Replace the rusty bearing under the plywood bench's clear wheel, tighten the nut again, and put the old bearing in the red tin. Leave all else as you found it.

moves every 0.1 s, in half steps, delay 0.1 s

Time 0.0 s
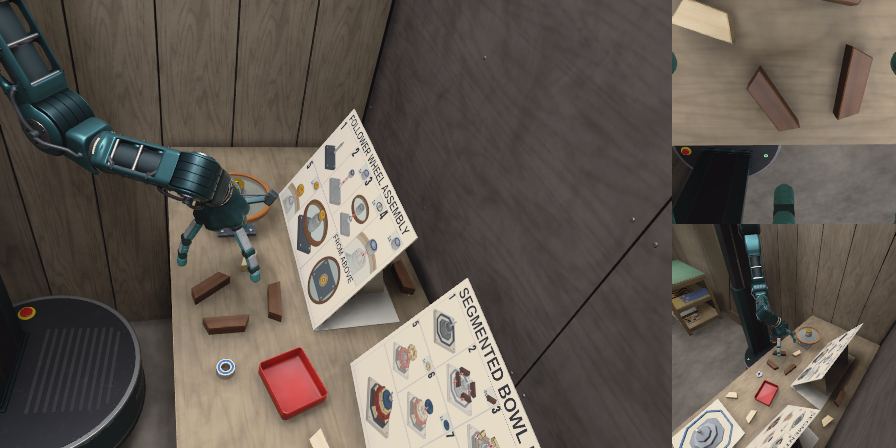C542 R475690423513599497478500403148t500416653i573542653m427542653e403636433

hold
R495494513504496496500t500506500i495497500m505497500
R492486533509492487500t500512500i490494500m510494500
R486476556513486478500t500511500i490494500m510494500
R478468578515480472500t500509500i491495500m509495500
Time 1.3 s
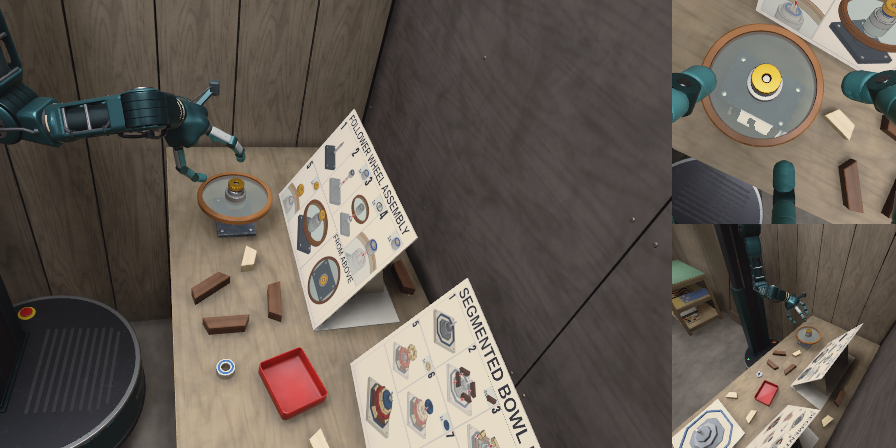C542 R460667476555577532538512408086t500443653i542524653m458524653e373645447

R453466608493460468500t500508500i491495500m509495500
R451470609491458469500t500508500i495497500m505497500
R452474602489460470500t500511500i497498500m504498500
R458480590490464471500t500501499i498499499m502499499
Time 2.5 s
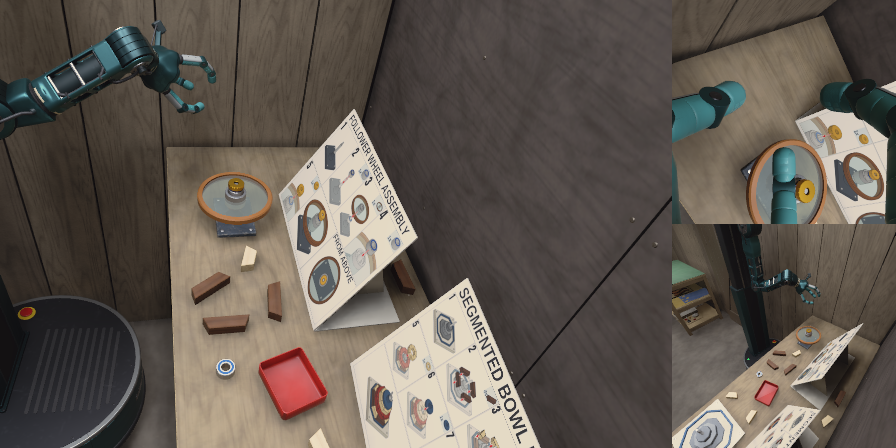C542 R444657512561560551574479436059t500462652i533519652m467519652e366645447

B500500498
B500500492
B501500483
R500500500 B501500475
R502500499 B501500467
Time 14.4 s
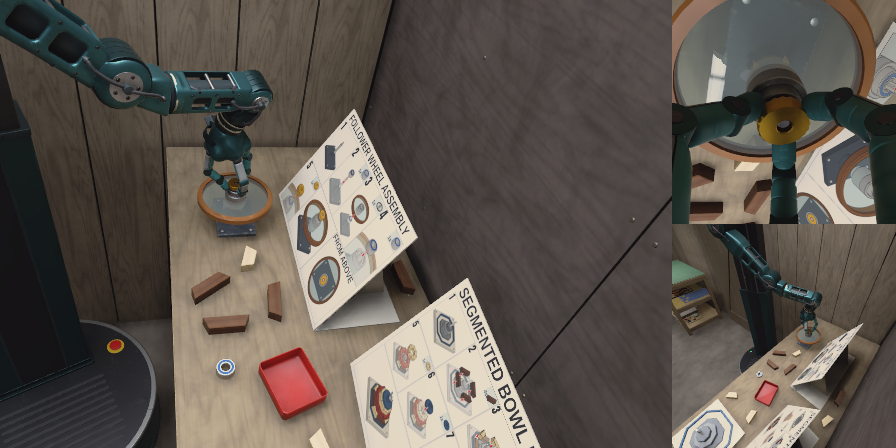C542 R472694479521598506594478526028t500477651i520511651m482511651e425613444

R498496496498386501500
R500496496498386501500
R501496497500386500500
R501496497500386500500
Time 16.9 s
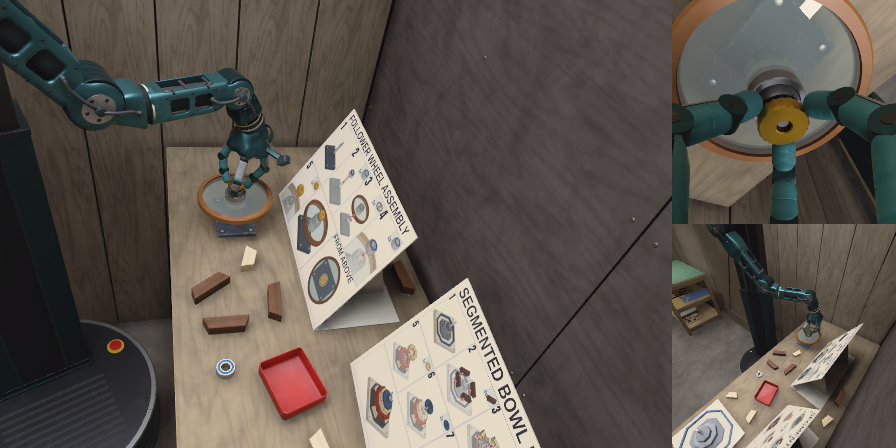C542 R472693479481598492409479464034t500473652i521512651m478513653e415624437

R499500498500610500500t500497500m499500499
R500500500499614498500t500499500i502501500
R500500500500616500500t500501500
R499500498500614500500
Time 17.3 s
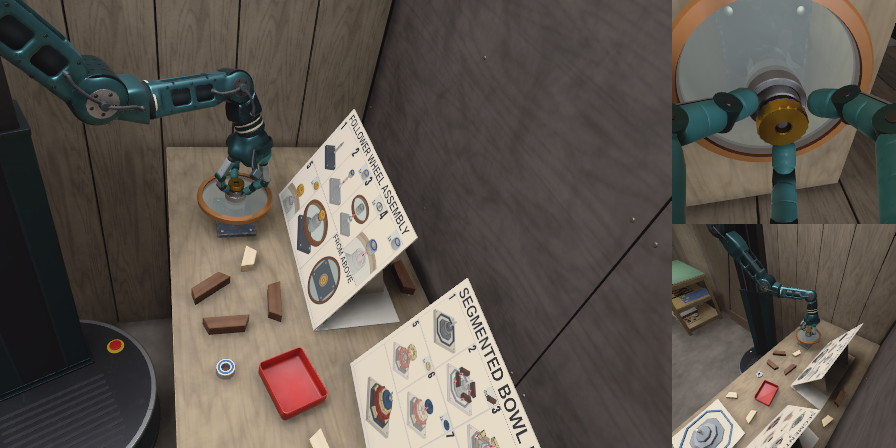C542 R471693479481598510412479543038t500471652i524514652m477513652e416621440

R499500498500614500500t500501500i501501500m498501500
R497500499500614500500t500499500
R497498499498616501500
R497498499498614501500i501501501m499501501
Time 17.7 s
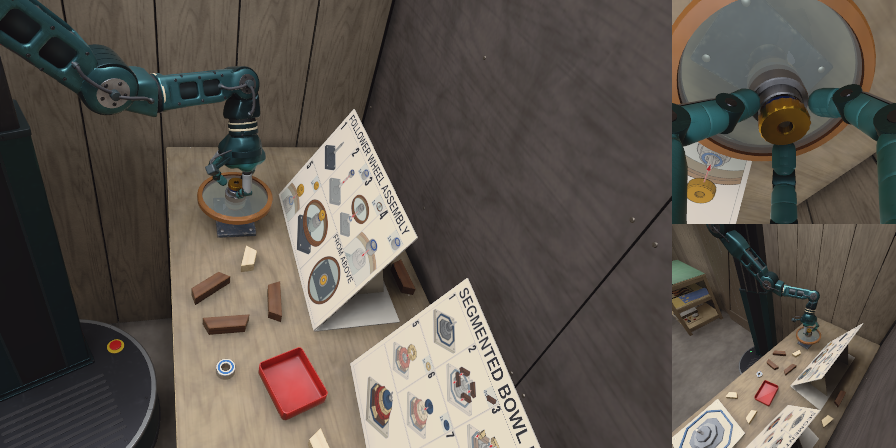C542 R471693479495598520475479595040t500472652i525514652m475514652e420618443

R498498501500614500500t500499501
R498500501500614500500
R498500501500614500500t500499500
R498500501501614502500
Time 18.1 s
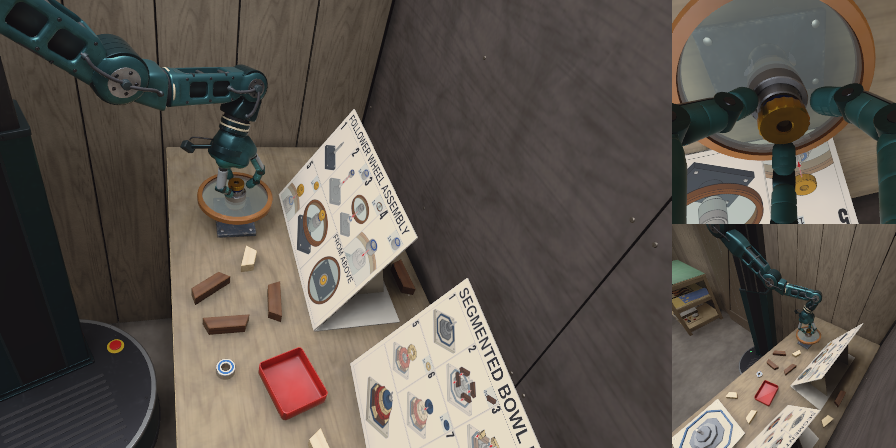C542 R471693479512598517555479581042t500471653i526515653m474515653e424614445

R498498501501614502500
R500498500500614500500
R500500500500614500500
R501500502501614502500
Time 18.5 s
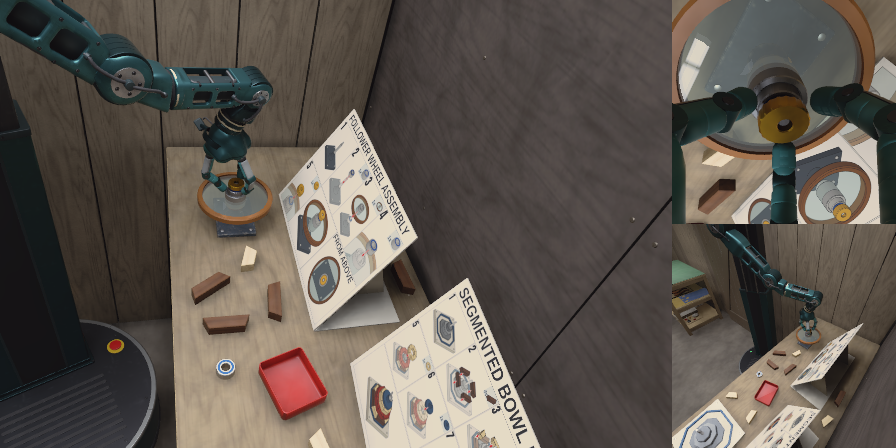C542 R471693479521598502597479512043t500470652i526515653m474515653e425614443

R501500502501614502500
R501500502500614500500
R501500502502616499500
R501500502502614499500
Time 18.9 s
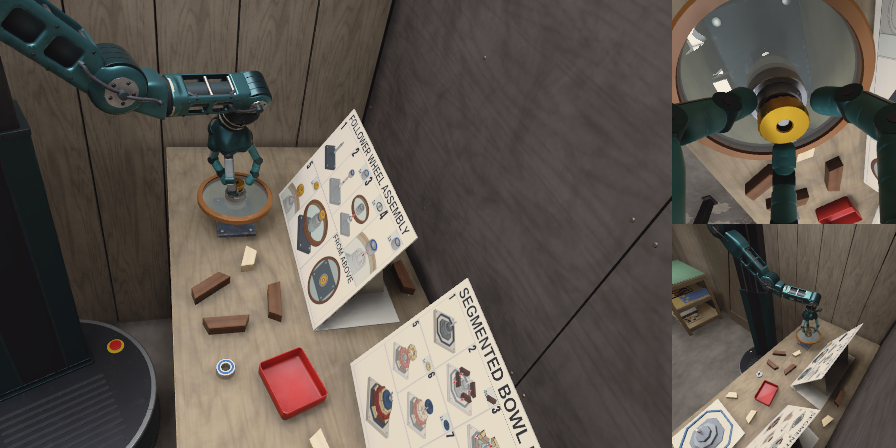C542 R471693480515598486573479435043t500470652i526515653m474515653e422618440

R500502500500614500500
R502500499500614500500
R503500501500614500500
R502500499499614498500
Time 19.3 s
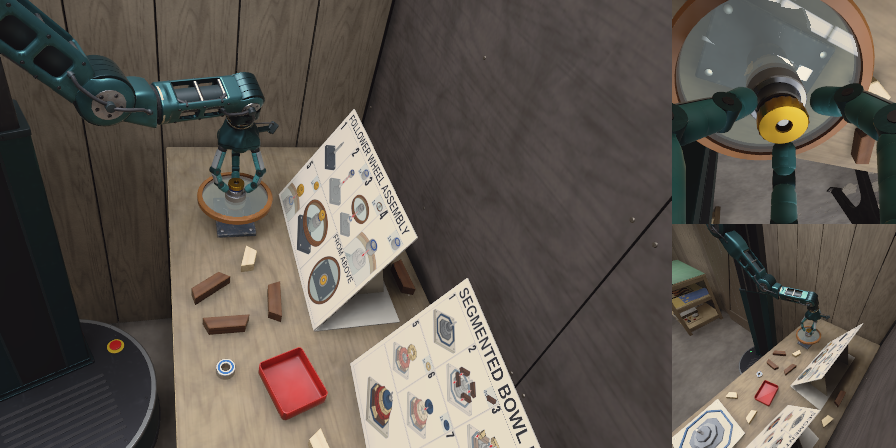C542 R471693480499598479499479402043t500470652i526515653m474515653e419622437

R502500499499614498500
R502500499502606499500
R501500502502568499500
hold
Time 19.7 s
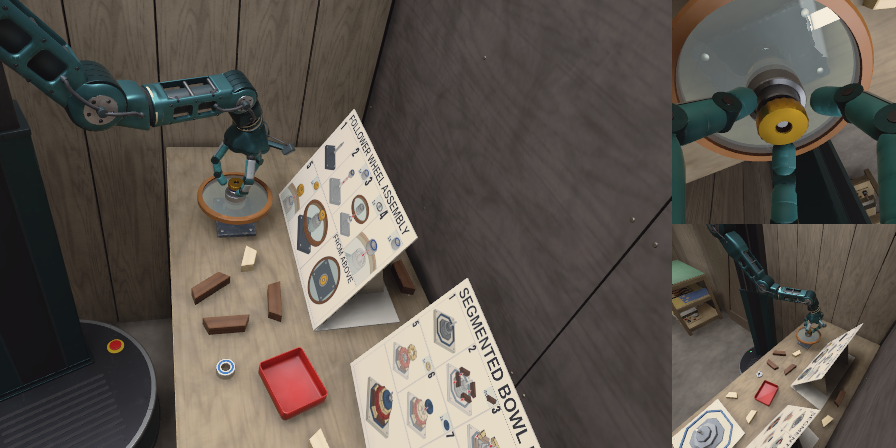C542 R472693480486598485435479426043t500470652i526515653m474515653e416623437

hold
R499500498499500498500
hold
hold
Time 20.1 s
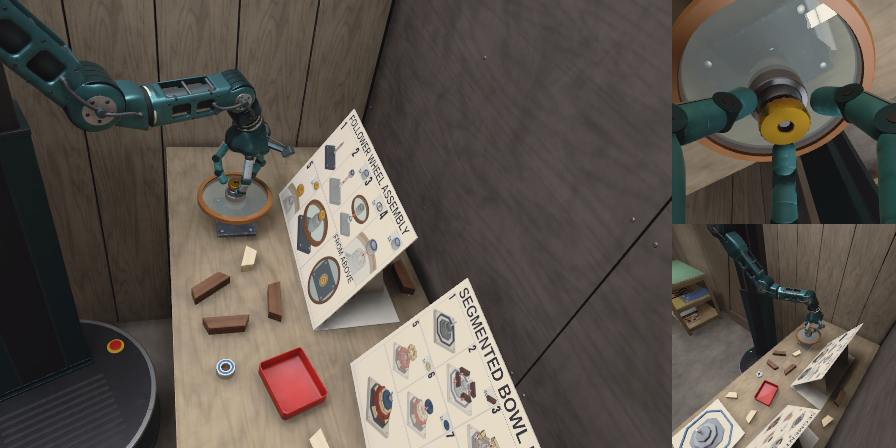C542 R472693480486598485434480428043t500470652i526515653m474515653e415624437

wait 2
Rt500504501i495497500m505497500
hold
Rt500505500i495497500m505497500
Rt500506500i495497500m502499500
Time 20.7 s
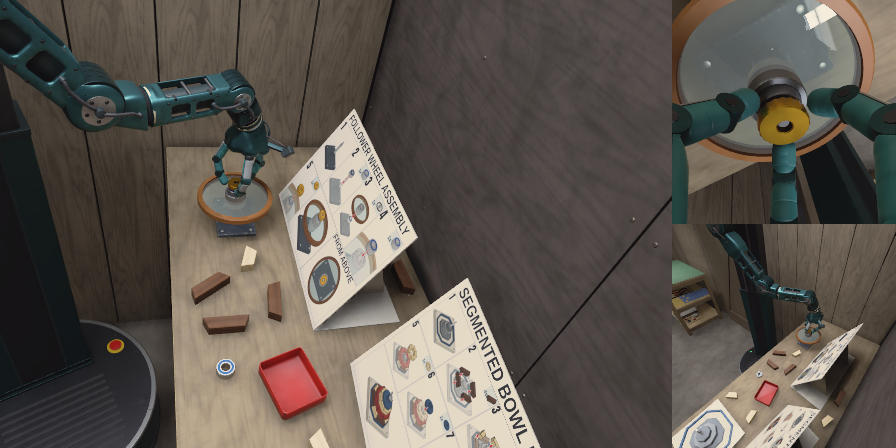C542 R472693480486598485434480428035t500473653i522513653m478513653e415624437

Rt500504500i499499500m501500500
Rt500508497i490494495m511494495
Rt500513494i483490491m518489491
Rt500514493i482490490m520489490
R498498501500474500500
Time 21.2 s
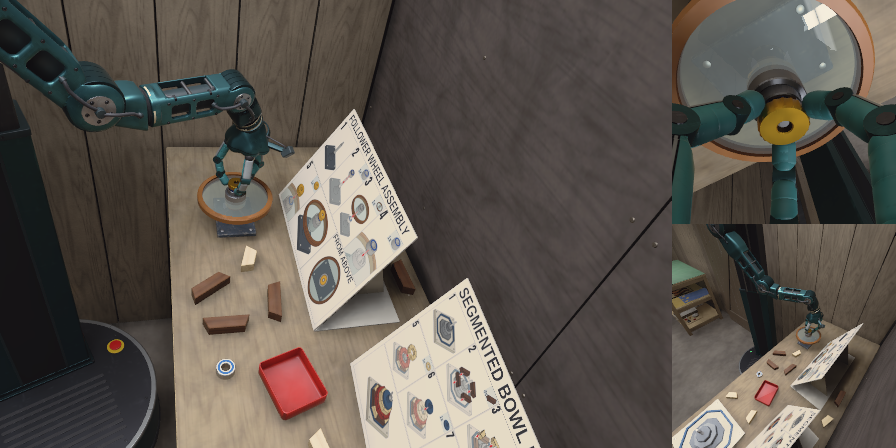C542 R472693479486598485434480428030t500476653i520511652m479512652e415624437

R496498502498430501500
R496498502498398501500m518490491
R496496502501386502500t500515494i482490491
R496496500503384501500t500517492i480489489m521488488
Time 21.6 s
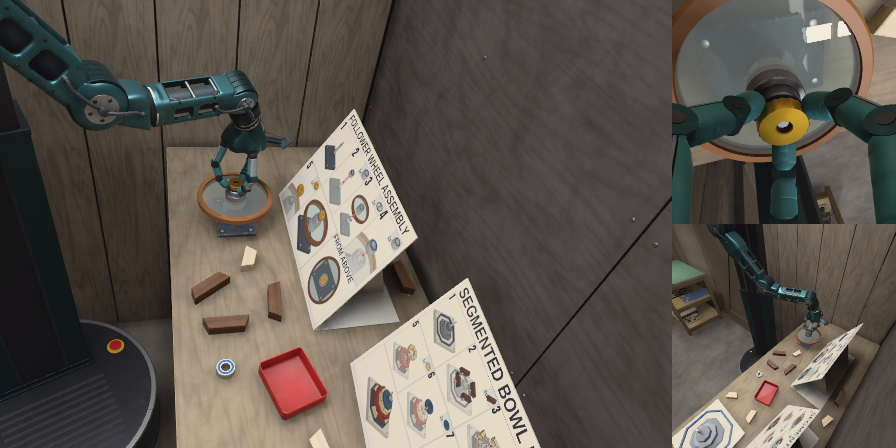C542 R471694480496598478482478404030t500476652i520511652m480512652e418622437

R496496500503386501500t500518491i478487487m523487487
R495496498500386500500t500519491i477487486m524486486
R496496497500386500500
R496496497501386502500
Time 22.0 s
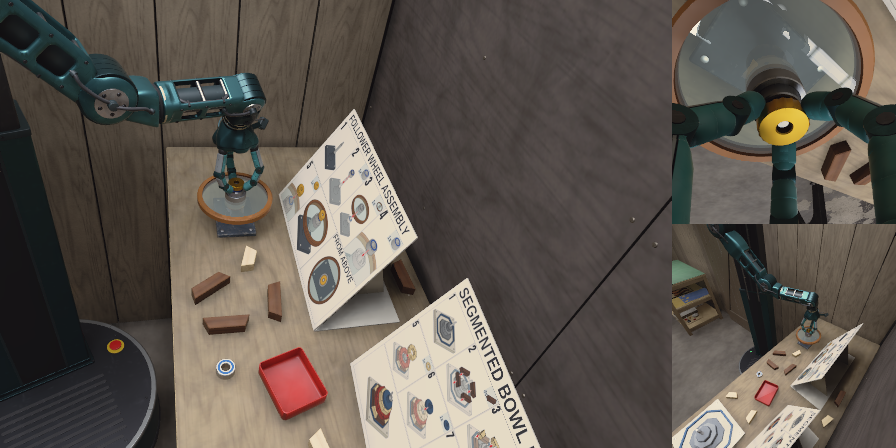C542 R471694480514598483560478423029t500476652i520511652m480511652e421619439

R496496497499386503500
R496496497498386501500
R497496495500384500500
R497496495501386502500
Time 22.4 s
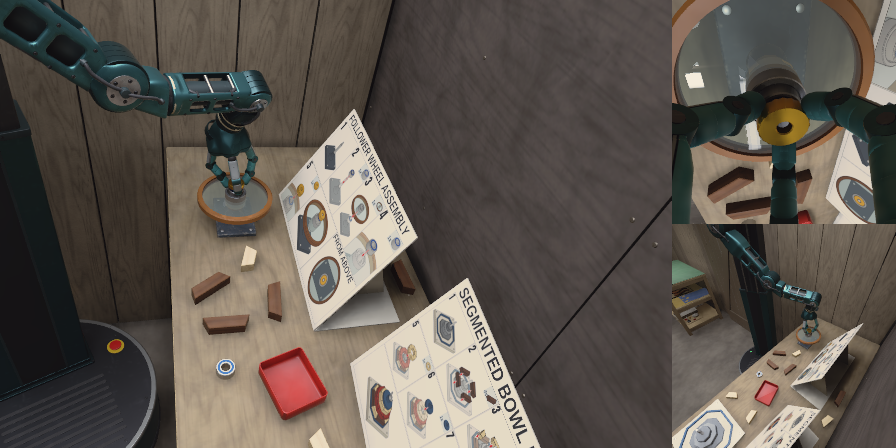C542 R471694480522598499597478495029t500476652i519511652m480511652e424615442

R500496496498386501500
R500496496498386501500
R500496496498386501500
R501496497500384500500
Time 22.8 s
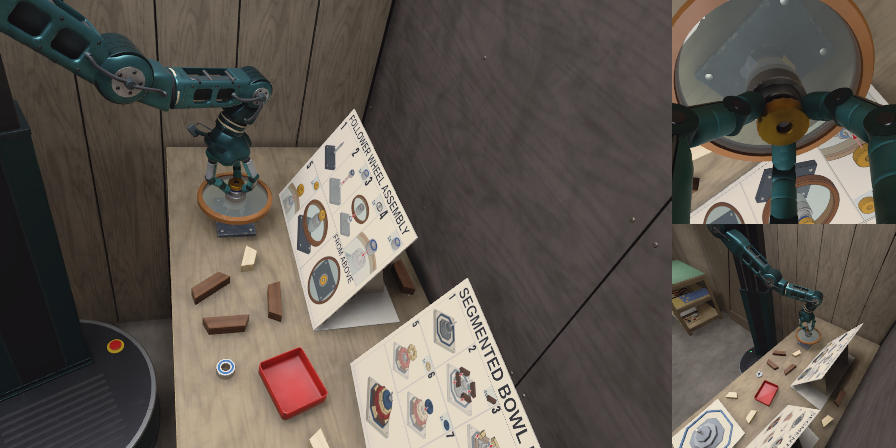C542 R471693480515598516568479570029t500476652i520511652m480511652e424614445

R501496497499386498500
R503496496499386498500
R504496498499384498500
R504496498499386498500
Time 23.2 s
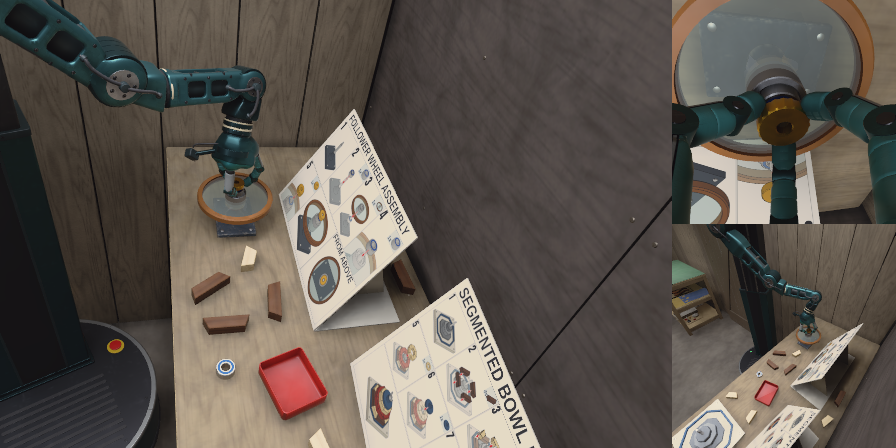C542 R471693479498598521492479597029t500477652i519511652m480511652e421617444

R503496501499386498500
R503496501501384497500
R503496501502384499500
R503496501502384499500
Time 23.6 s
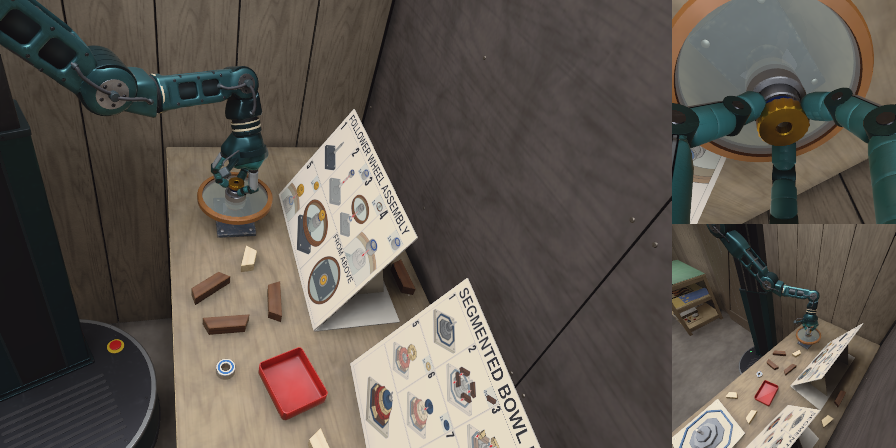C542 R471693479482598512422478558029t500477652i519511652m480511652e417621441

R502496504501384497500
R502496504503386496500
R499496503504386498500
R501496502504410498500
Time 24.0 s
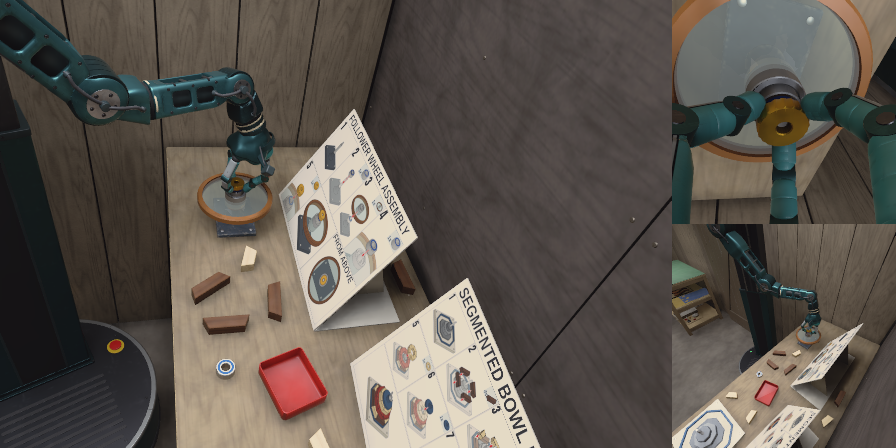C542 R471693479479598494405478479029t500476652i519511652m480511652e415623438

R501496502504456498500
R501496502504488498500
hold
Rt500517492i481489490m520488489
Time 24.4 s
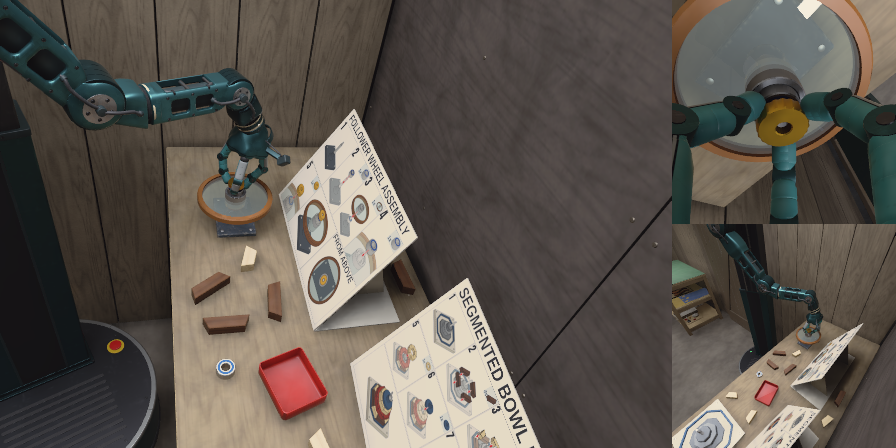C542 R471693479482598489415479451029t500477652i519511651m480511652e415624437

Rt500514494i485491493m516491492
R501494502
R501492502m517490492
Ri484491492
Rt500516492i481489490m519489490
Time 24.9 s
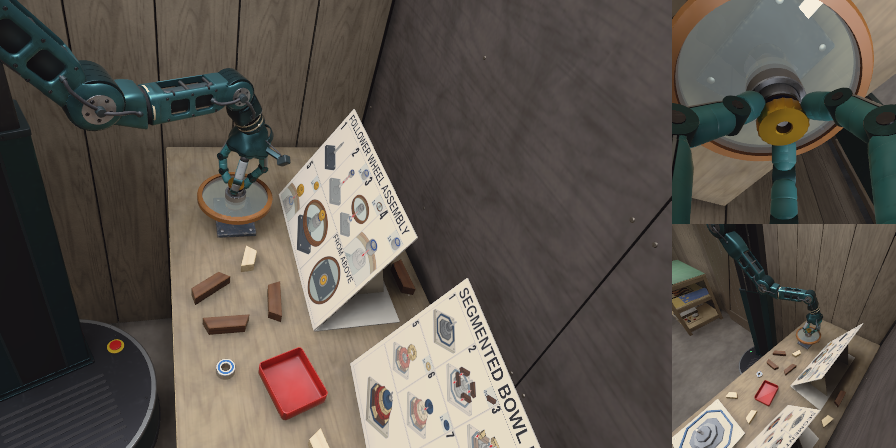C542 R471693479482598489415479452030t500476652i520511652m480512652e415624437

Rt500518491i479488488m521488488
Rt500520490i477487487m524486486
Rt500515493i482490491m518489491
R501492502t500505498i494496498m506496498
Rt500499500i501500500m499500500
Rt500499500i501501500m499501500
R501496502500508500500t500499499i501501499m499501499
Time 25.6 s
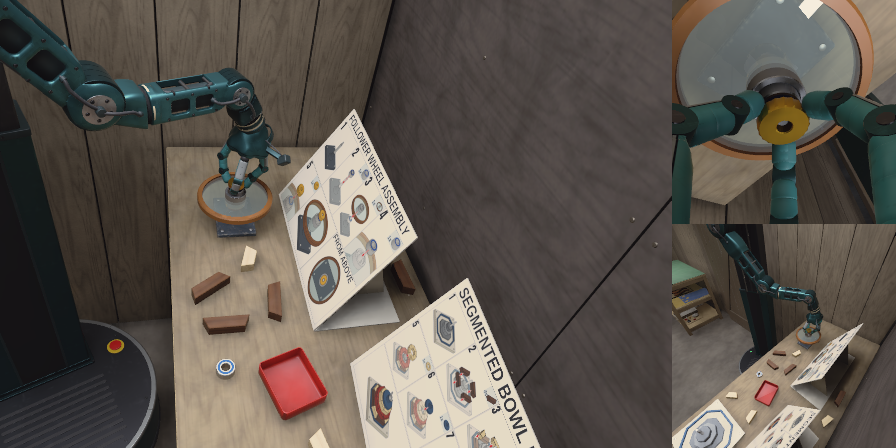C542 R472693480482598490415479451033t500475653i521512653m478512653e415624437

R499500498498548501500t500498500i501500499m499501499
R498502496498590501500t500495500i503502499m496502499
R500502496500610500500t500496500i504502500m496502500
R500502496500614500500i503502500
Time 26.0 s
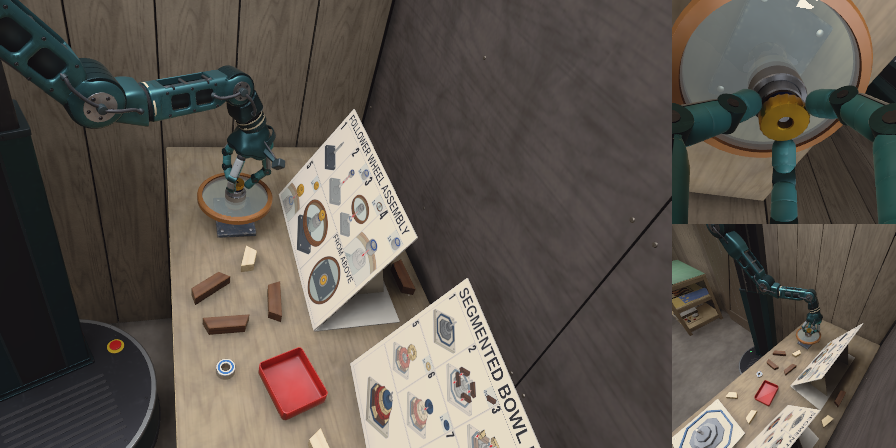C542 R472692480479598498403479493039t500471652i524514652m476514652e415623439

R498500496500616500500
R496500497500614500500
R497500499500614500500
R498500501498616501500
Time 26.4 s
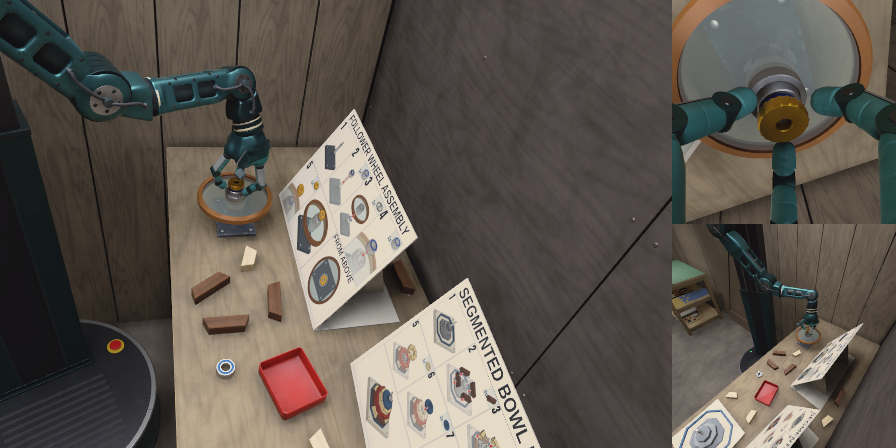C542 R471692479485598516430478568043t500470652i526515652m474515652e418620442

R497500499498614501500
R497500499500612500500
R497500499500614500500
R498498501498616501500
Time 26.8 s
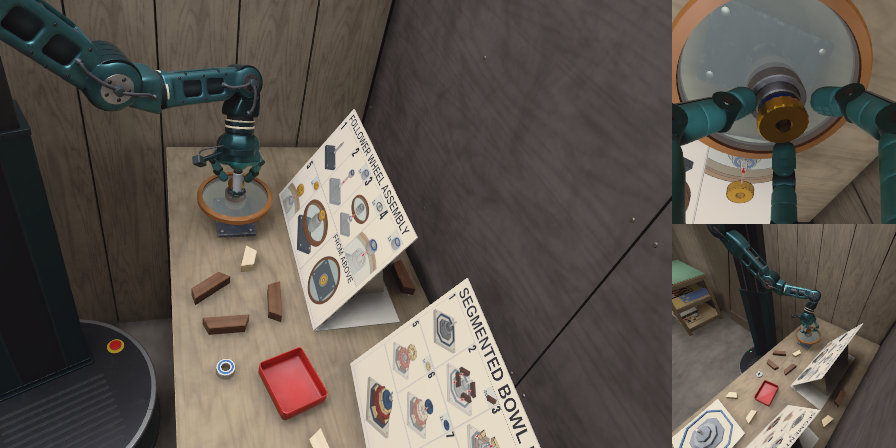C542 R471693479502598521506478597043t500470652i526515652m474515652e422616444

R500498500500614500500
R500500500501614502500
R498500501501614502500
R499498503500614500500
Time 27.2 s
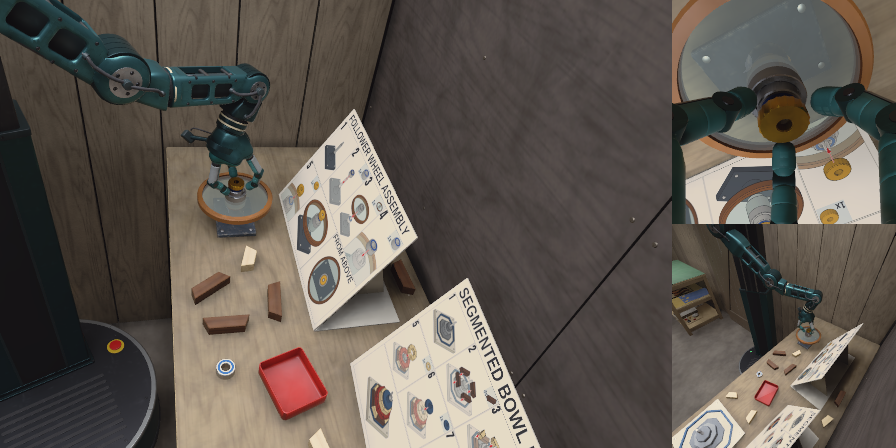C542 R471692480517598513577479560043t500470652i526515652m474515652e425614444

R498500501500614500500
R501500502500616500500
R501500502501616502500
R501500502503614501500
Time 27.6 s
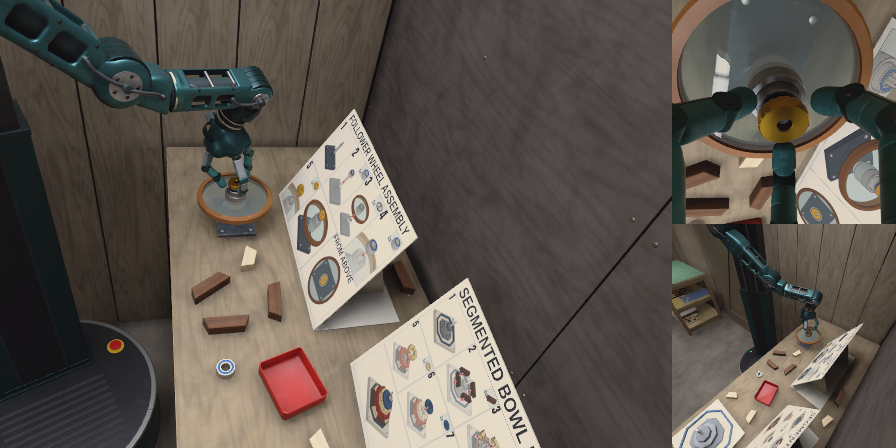C542 R471692480521598495596479481043t500470652i526515652m474515652e424615442

R502500499502614499500
R503500501500614500500
R501500502500614500500
R502500499500614500500
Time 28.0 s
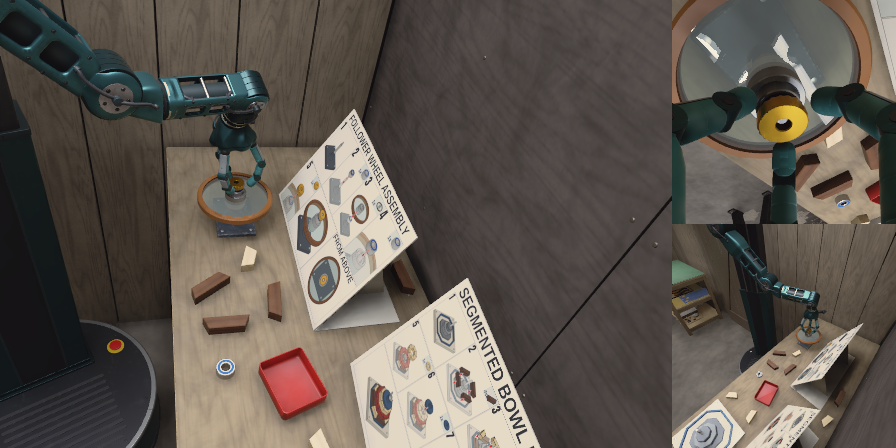C542 R472692480510598482549479415043t500470652i526515652m474515652e421620438

R502500499500614500500
R502500499499614498500
R502500499499614498500
R502500499501606497500
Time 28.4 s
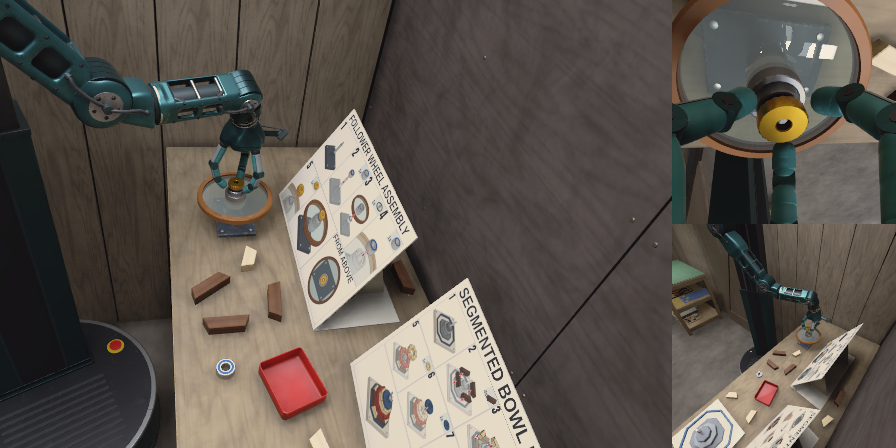C542 R472692480493598480469478408043t500470652i526515652m474515652e417623437

R501500502502568499500
R499500503502526499500
R498500501
hold
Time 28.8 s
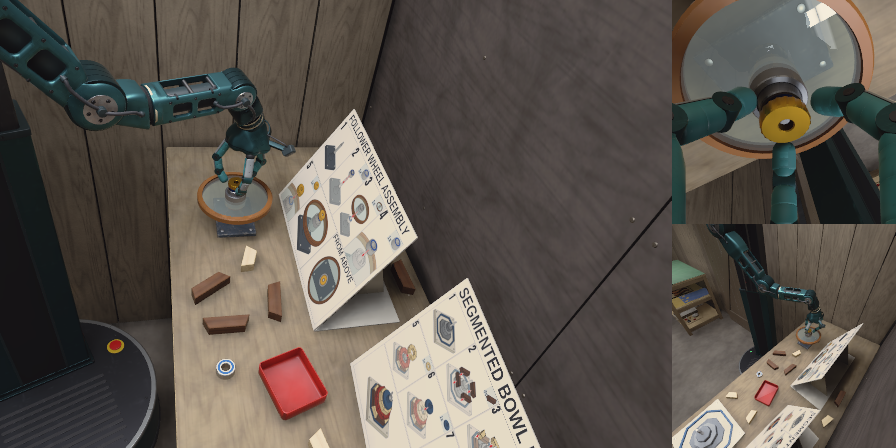C542 R472692480486598485434480428043t500470652i526515652m474515652e416624437

hold
hold
R499502498
R498504496
hold
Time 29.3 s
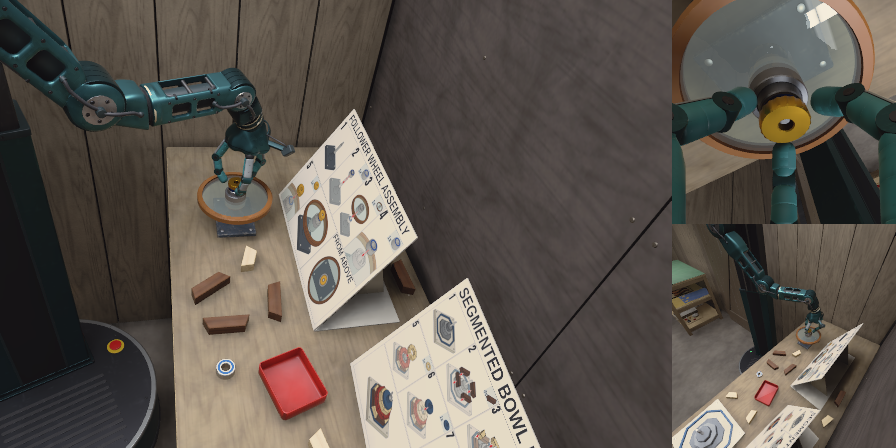C542 R472693480486598485434479427043t500470652i526515652m474515652e415624437

R499500498
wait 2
Rt500504500i497498500m503498500
Rm504498500
Rt500504500i496498500
Rt500504500i496498500m504498500
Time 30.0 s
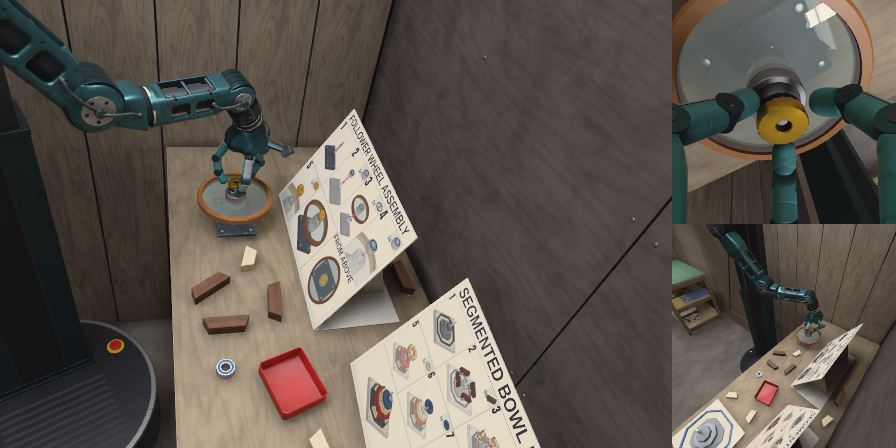C542 R471693479486598485434479427037t500473652i524514652m477514652e415624436

Rt500505500m504498500
Rt500499500i496498500m504498500
Ri496498500m499500500
Rt500507498i494497498m507496497
Rt500515495i485492493m516491492
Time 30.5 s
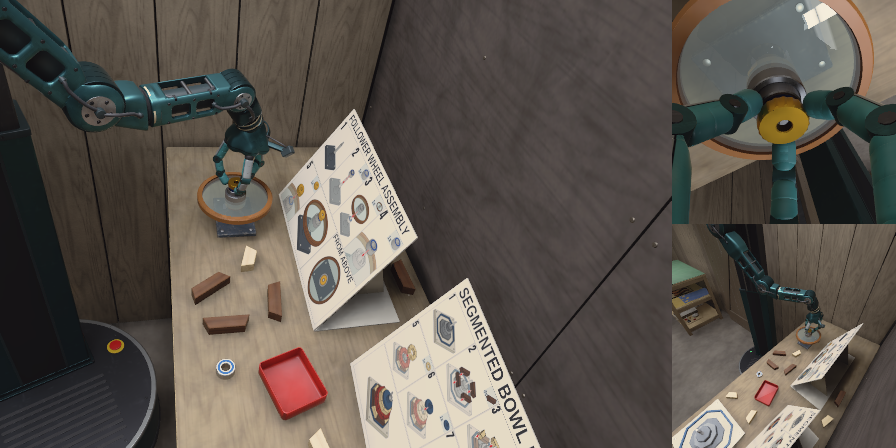C542 R471693479486598485434479427032t500474652i520512653m479512653e415624436

Rt500518493i482489489m520488489
R498500501498482501500t500515494i484491491m517490491
R496498502498438501500
R496498502500402500500
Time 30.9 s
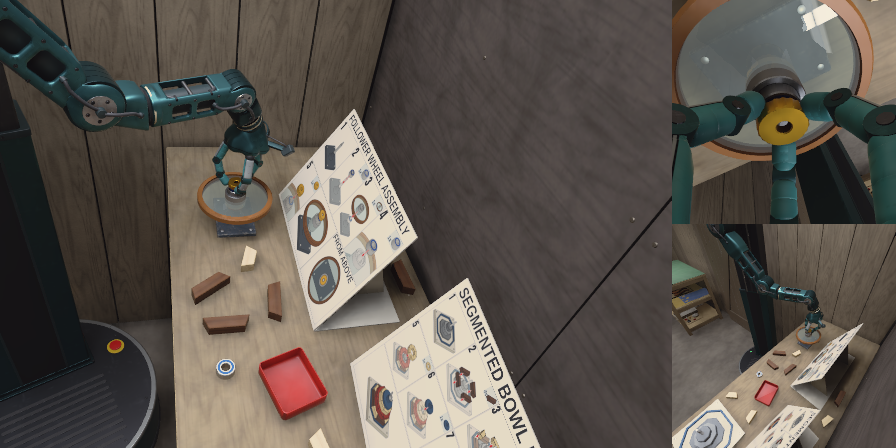C542 R471693479489598481450478416029t500476652i519511652m480511652e416623437

R496498500500388500500t500516493i482490490m519489490
R496496500500386500500t500518492i480489489m521488489
R496496500501384502500t500520491i478487487m523487487
R495496498501384502500
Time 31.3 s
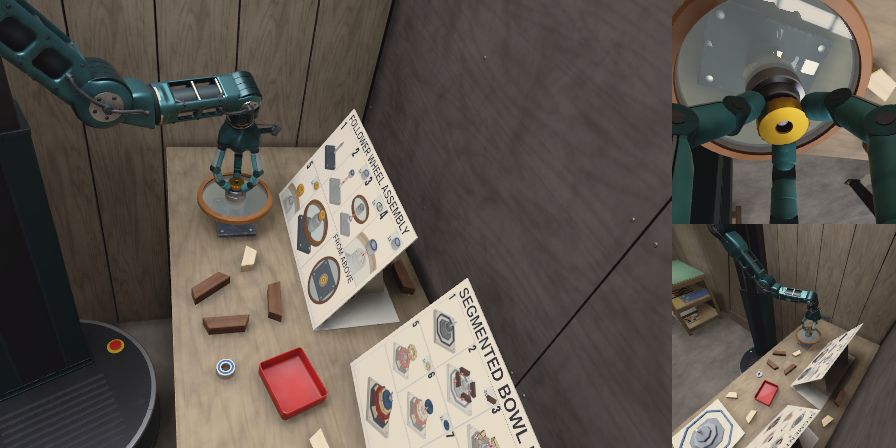C542 R471693479507598479529478407029t500477652i519511652m481511652e419621438

R495496498501386502500
R495496498501386502500
R496496496501386502500
R496496496500386500500
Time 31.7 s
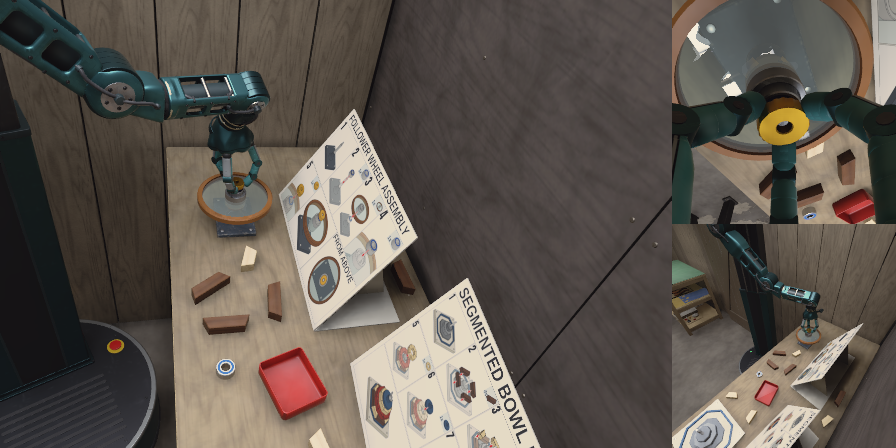C542 R471693480520598492589479461028t500477652i519511652m481511652e423617440

R497496495498386501500
R497496495498386501500
R497496495498384501500m523488488
R500496496498384501500m523488488
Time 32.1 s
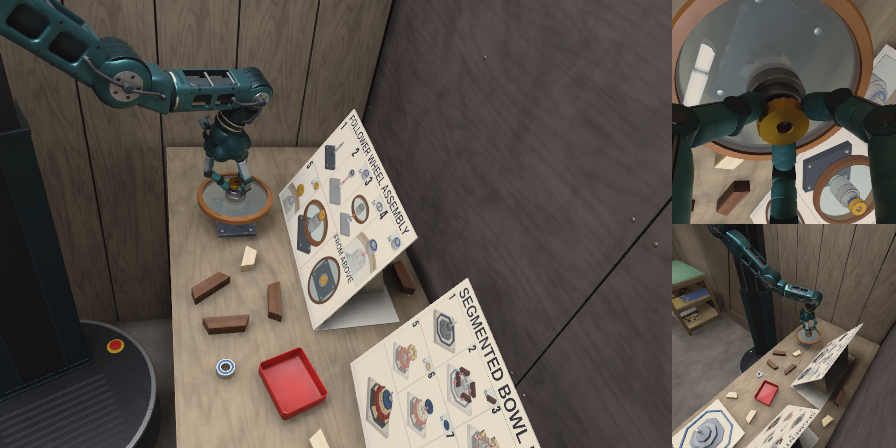C542 R471693480519598510588478541028t500477652i519511652m480511652e424614443

R500496496498386501500t500519490i477488487m524488487
R500496496499386498500i477488487m524488487
R500496496499386498500i477488487m524488487
R503496496499384498500i477488487m524488487
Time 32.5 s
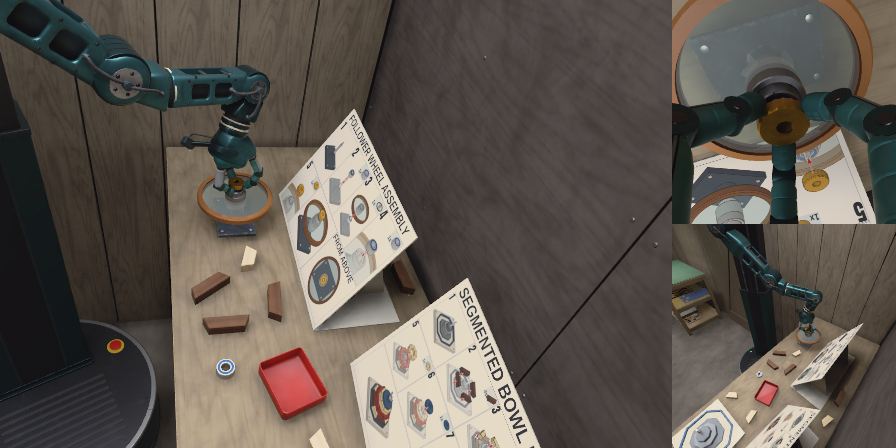C542 R471693480505598521528478594029t500477652i519511652m480511652e423615444

R503496496499384498500i477488487m524489487
R502496499499384498500i477488487m524489487
R502496499499384498500i477488487m524489487
R503496501501384497500i478488487m524489487
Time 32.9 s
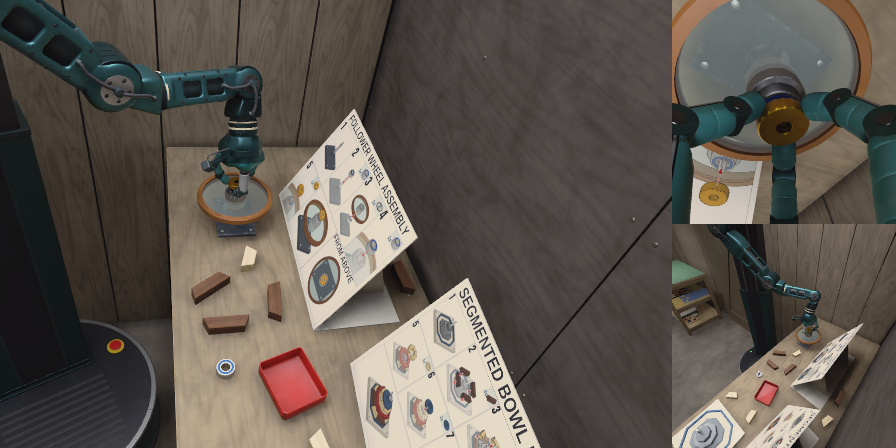C542 R471693479487598518448478582028t500477652i519511652m480511652e419619443

R503496501501384497500i478489487m524489487
R501496502501386497500i478489487m524489487
R501496502503386496500i478489487m524489487
R501496502503384496500t500520490i478489487m524489487
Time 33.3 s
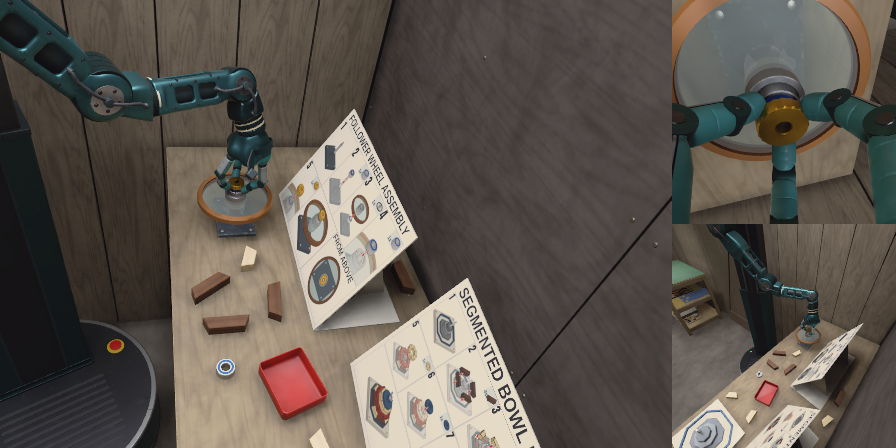C542 R471693479478597503404477515028t500477652i519511651m480511652e416622440

R499496503503384496500i478489487m524489487
R499496503503402496500i478489487m524489487
R501496502503446496500i478489488m524490487
Ri478489488m524490488
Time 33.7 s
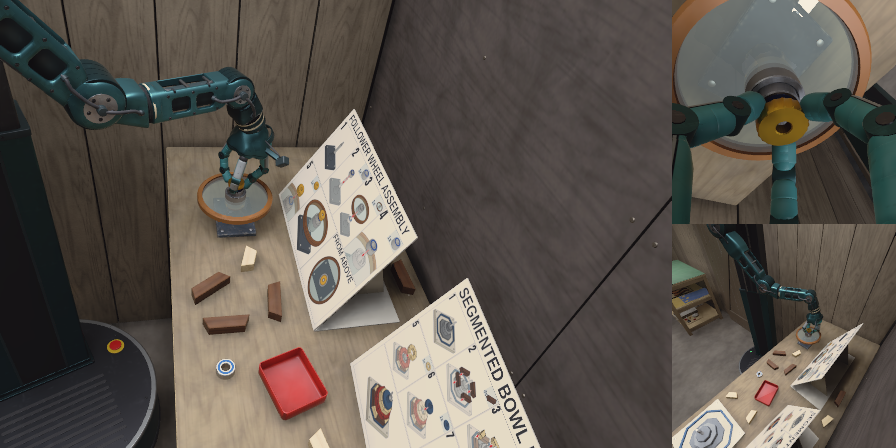C542 R471693479481598489415478453028t500477652i519511651m480511652e415624437

R501496502502498499500t500519491i479490489m523491489
Rt500514494i485493493m517494493
Ri485493493m517494493
Ri484493493m518494493
Ri484493492m518494492
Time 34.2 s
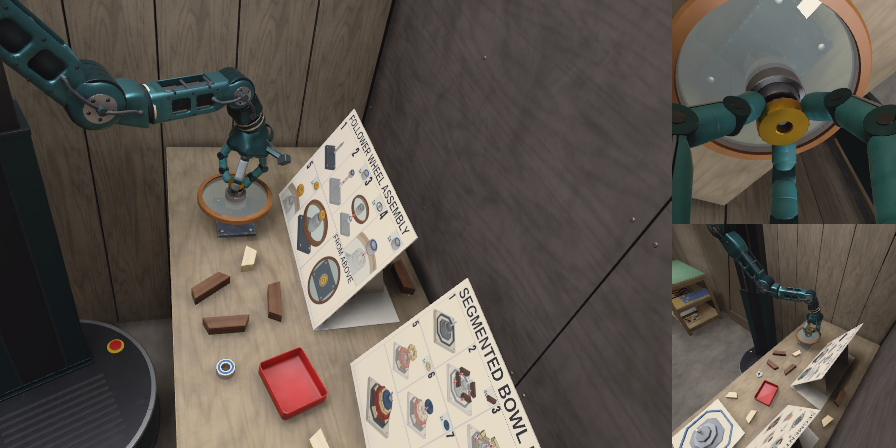C542 R471693479481598489415478452029t500476652i519511652m480511652e415623437

R501494502i484493492m518494492
Ri484493492m518494492
Rt500515493i484493492m518494492
Ri484493492m518494492
Ri484493492m518494492
Rt500513495i486494494m515495494
R501494502t500505498i494497498m507498498
Rt500499500i501500500m499500500
Rt500499500
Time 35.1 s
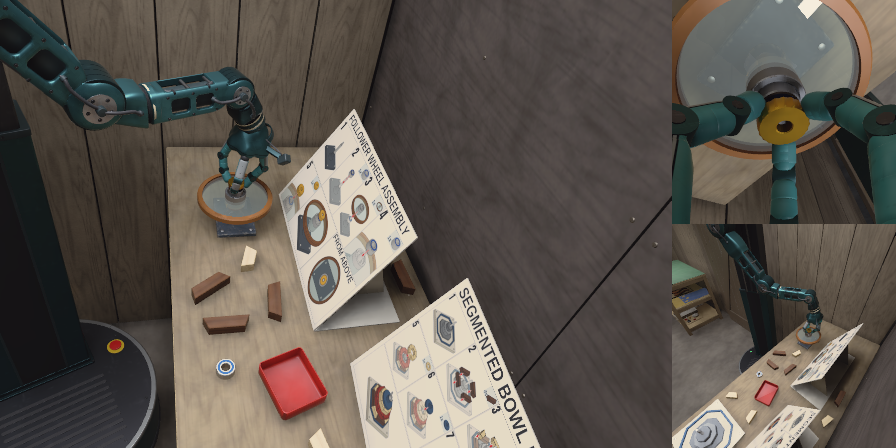C542 R471693480481598489415479452031t500476653i520512652m480512653e415624437

R501496502502502499500t500499499i501501499m499501499
R499500498500538500500t500498499i501500499m499501499
R498502496498584501500t500496500i503502499m496502500
R498502496500608500500i504502500m496502500
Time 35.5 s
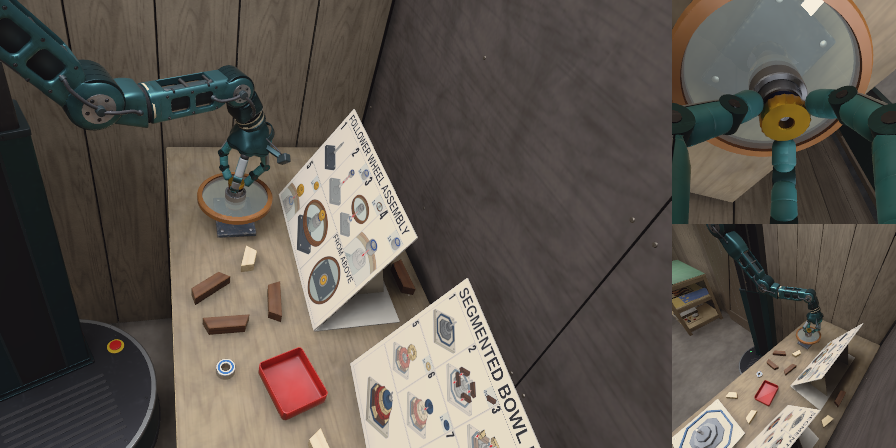C542 R472692480480598493407479469035t500474652i522513652m478513652e415623438

R501502497500614500500
R499500498500614500500
R499498498500616500500t500499500
R498500496498614501500
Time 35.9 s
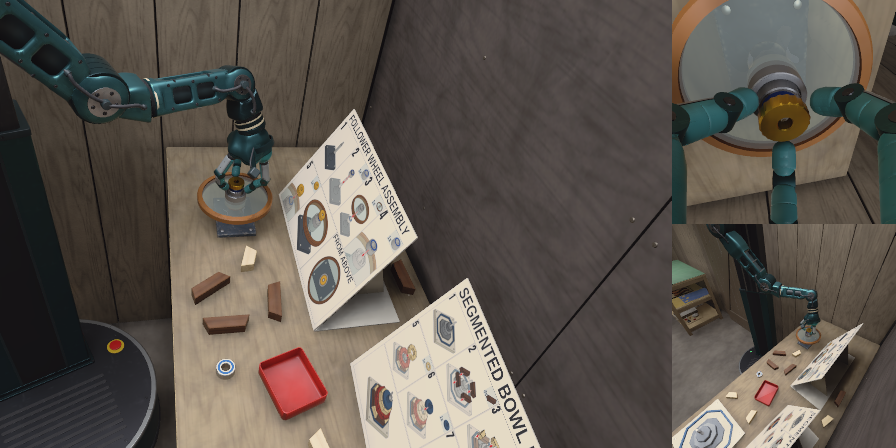C542 R471692480482598511415479548042t500471652i526515652m474515652e417621441

R499500498498614501500
R497500499498614501500
R497500499500614500500
R497500499500616500500
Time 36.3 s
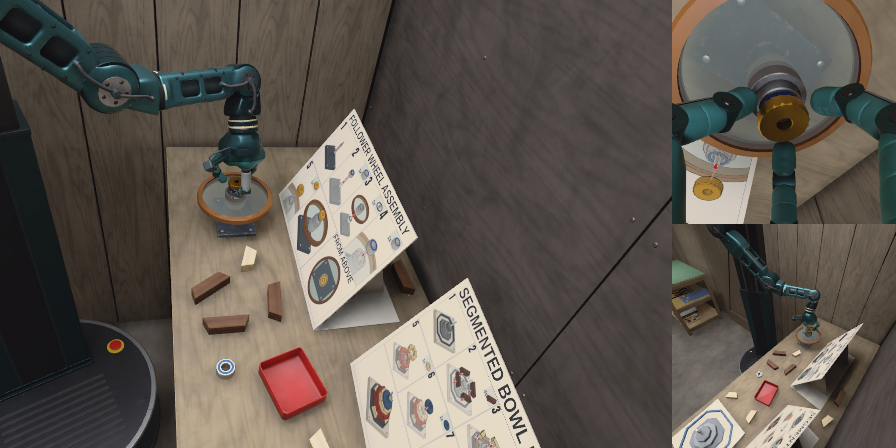C542 R471692479496598521481479596043t500470652i526515652m474515652e421617444

R497500499500614500500
R498498501500614500500
R498498501501614502500
R499500503501614502500
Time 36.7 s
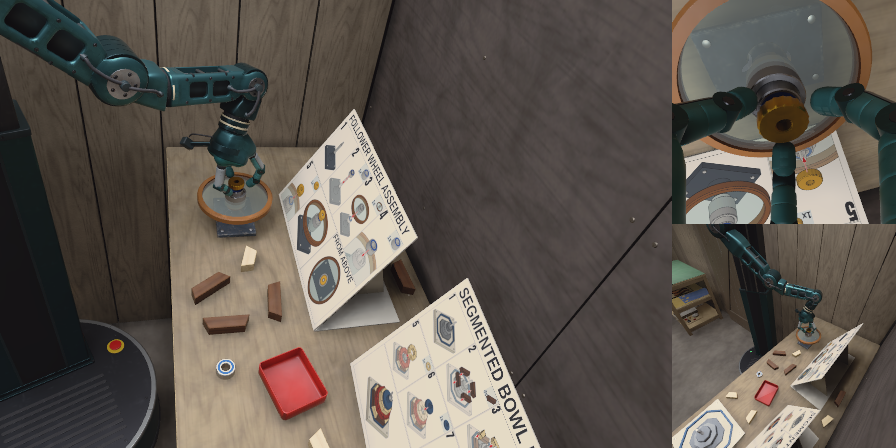C542 R471692480514598517560478577043t500470652i526515652m474515652e424614444

R499500503501614502500
R500500500500614500500
R500500500500616500500
R501498502500614500500
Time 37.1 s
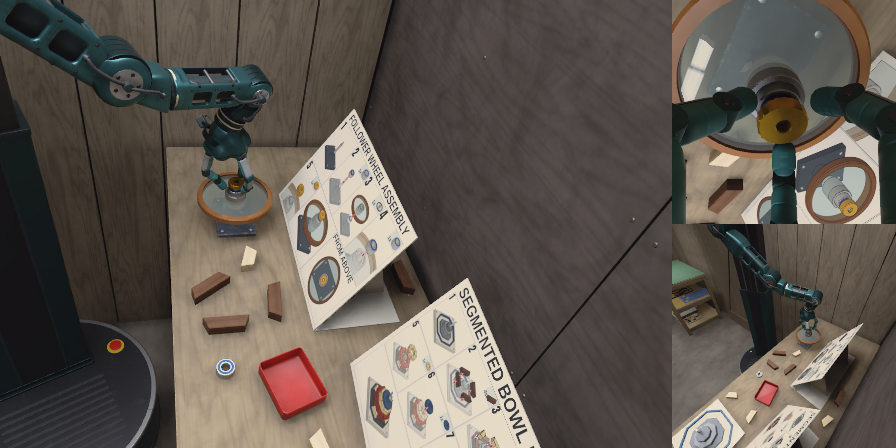C542 R471692480522598501597478506043t500470652i526515652m474515652e424615442

R501500502501614502500
R501500502501614502500
R501500502502614499500
R502500499501614497500
